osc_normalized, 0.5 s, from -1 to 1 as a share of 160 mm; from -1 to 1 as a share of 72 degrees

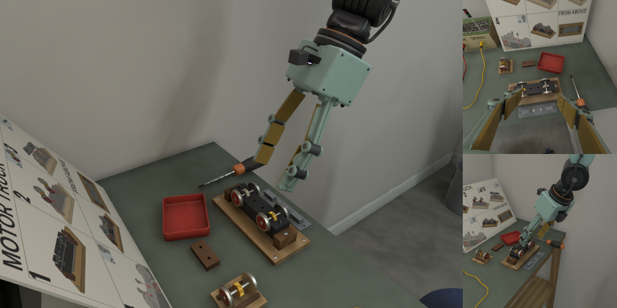R 605 -444 115, 45 -6 -89, -27 -96 -7, 99. Camera 977 -65 477, -48 -69 -54, -82 57 0

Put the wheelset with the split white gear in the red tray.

[0.058, -0.037, 0.016, 0.021, 0.060, -0.166, 0.04]
